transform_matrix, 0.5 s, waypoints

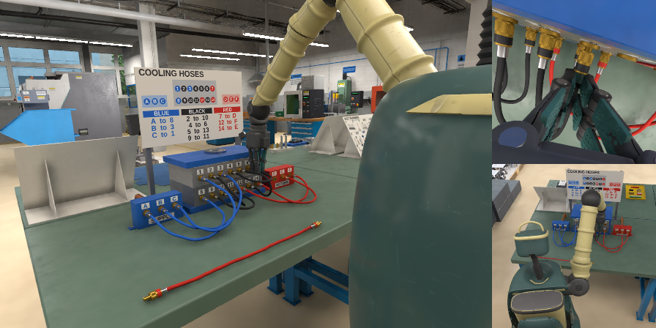R 714 -471 131, 7 -2 -100, -24 -97 0, 9. Base. Camera 73 458 391, 59 -78 -21, -80 -59 -3
matrix: 0.968 -0.240 0.074 0.714 -0.240 -0.971 -0.016 -0.471 0.076 -0.002 -0.997 0.131; gripper: 0.009
base: 0.000 0.000 0.000

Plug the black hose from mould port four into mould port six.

matrix: 0.967 -0.240 0.083 0.724 -0.239 -0.971 -0.018 -0.473 0.085 -0.002 -0.996 0.131; gripper: 0.004
